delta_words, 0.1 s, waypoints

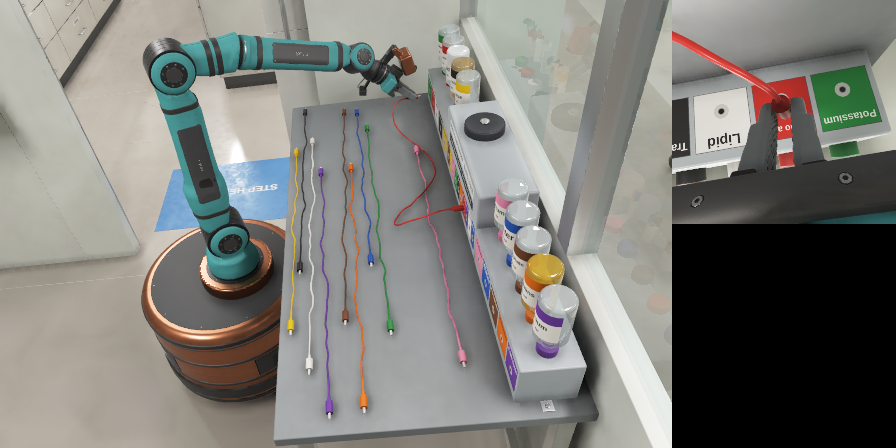R 133 945 1597, 72 69 9, -12 0 99, 13. Camera 1031, -8 68 73, 99 11 0

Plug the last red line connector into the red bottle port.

R right 26 down 27 away 1 cw 5 close 13
